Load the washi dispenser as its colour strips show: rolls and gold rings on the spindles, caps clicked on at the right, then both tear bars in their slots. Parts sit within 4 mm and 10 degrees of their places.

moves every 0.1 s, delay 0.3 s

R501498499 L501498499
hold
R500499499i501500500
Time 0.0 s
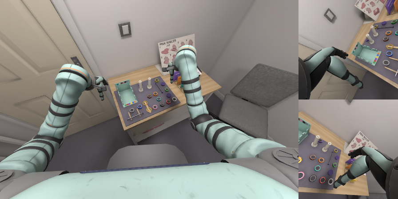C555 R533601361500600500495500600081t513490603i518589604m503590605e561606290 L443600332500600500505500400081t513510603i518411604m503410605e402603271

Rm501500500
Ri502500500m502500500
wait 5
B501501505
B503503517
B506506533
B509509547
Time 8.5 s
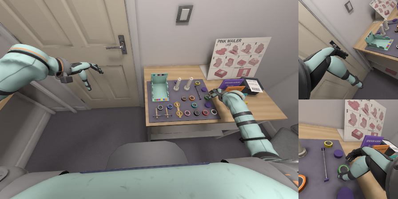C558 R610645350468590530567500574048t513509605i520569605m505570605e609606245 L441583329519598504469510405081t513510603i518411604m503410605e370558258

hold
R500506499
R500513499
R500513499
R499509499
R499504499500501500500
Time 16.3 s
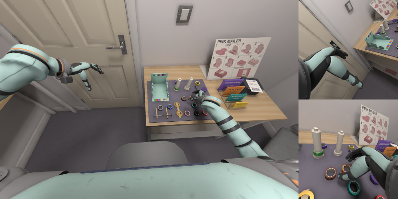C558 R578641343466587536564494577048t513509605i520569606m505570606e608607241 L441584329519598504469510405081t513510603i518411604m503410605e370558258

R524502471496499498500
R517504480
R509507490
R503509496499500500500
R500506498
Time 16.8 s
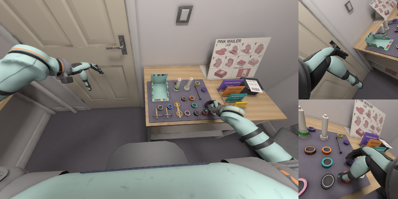C557 R594642323471593523561499579048t513509605i520569606m505570606e621594225 L441584329519598504469510405081t513510603i518411604m503410605e370558258

hold
hold
hold
hold
hold
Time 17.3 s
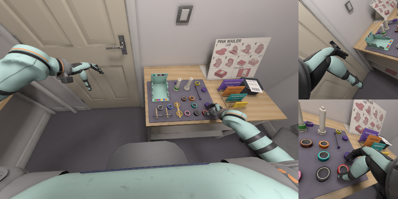C558 R596646320471593522561500580048t513509605i520569606m505570606e621593222 L441584329519598504469510405081t513510603i518411604m503410605e370558258

R500498500
hold
hold
R500498499
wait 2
R500506498
R500513498
R499513498
R500509499
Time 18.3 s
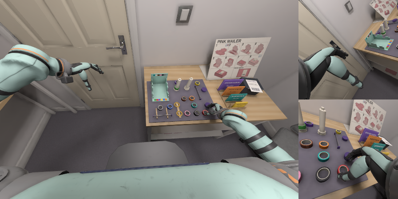C558 R596645320471593522561500580048t513509605i520569606m505570606e621593223 L441584329519598504469510405081t513510603i518411604m503410605e370558258

R500504499
hold
hold
R500499499t500503500i500498500m500497500
Rt500509500i500492500m500491500
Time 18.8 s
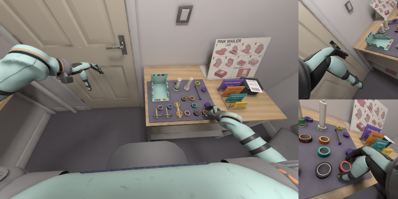C558 R596651320471593522561500580048t513509605i520569606m505570606e618596222 L441584329519598504469510405081t513510603i518411604m503410605e370558258

Rt500502500i500497500m500496500
R500498499t500506499i500497499m500497499
R500497499t500501500i500497500m500497500
Rt500504500i500495500m500495500
R500497499t500504500i500495500m500495500
R500496499t500501500i500499500m500499500
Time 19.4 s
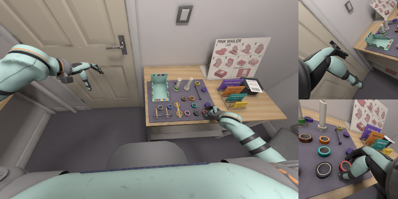C558 R596652320471593522561500580038t513514605i520565605m505564606e618596222 L441584329519598504469510405081t513510603i518411604m503410605e370558258

R499491501t500505499i500499499m500498499e504496504
R496486505t500510498i499497499m500496498e505496508
R489483514t500511498i499496499m500495498
R482480523500500500500t500511498i499495499m500494498
R477478529
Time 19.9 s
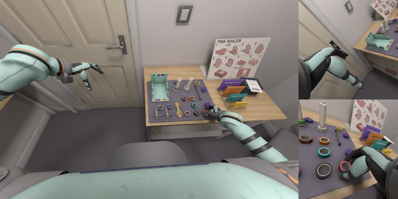C558 R596649320471593522561500580033t513516605i520561605m505562606e619595223 L441584329519598504469510405081t513510603i518411604m503410605e370558258

R474477534t501510498
R472477535
R472476535
R472476534
R472476534e481503546
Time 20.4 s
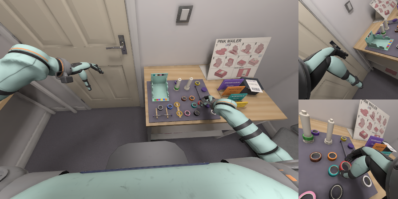C558 R586639334471593522561500579031t513517604i520560605m505561605e617599238 L441584329519598504469510405081t513510603i518411604m503410605e370558258

R472477534e480500546
R473477534e477498543
R476478530
R480482525
R486488518
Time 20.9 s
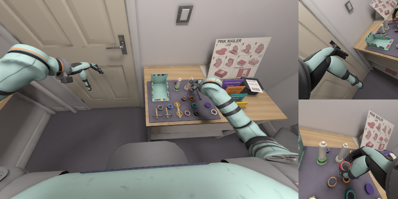C558 R571627354472593522561500579031t513518604i520560605m505561605e607603263 L441584329519598504469510405081t513510603i518411604m503410605e370558258

R491494511
R496497504
R499498500
R500499499
hold
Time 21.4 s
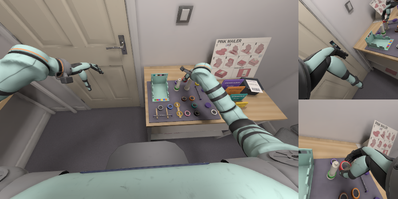C558 R561620367472593522561500579031t513518604i520560605m505561605e598601277 L441584329519598504469510405081t513510603i518411604m503410605e370558257

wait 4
R501499498
hold
hold
hold
R494499505500500499500
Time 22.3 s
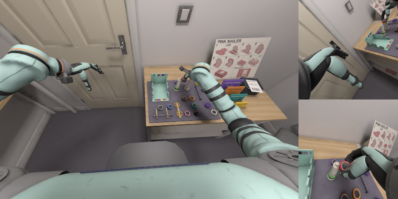C558 R561620367472593522561500579031t513518604i520560605m505561605e597601278 L441584329519598504469510405081t513510603i518411604m503410605e370558258

R488500511
R489503510500500499500
R493505506
R497506503
R500507500501500500500
R501512498
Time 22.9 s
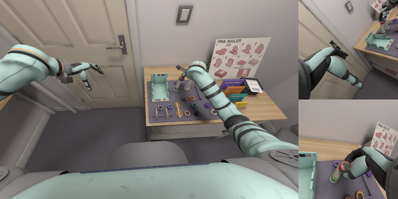C558 R557621370473594522561499579031t513518604i520560605m505561605e593601281 L441584329519598504469510405081t513510603i518411604m503410605e370558258

R501517499
R500524499e500503497
R500529499e500504496
R501527499e498504496
R501522499t499510499i500495500e497503497
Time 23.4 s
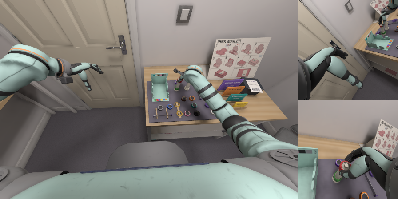C558 R556628372473594522561499580031t513518604i520560605m505561605e592602280 L441584329519598504469510405081t513510603i518411604m503410605e370558258

R501516499e498502498
R501511498
R500505499
R500500499
Rt501511498i500496499
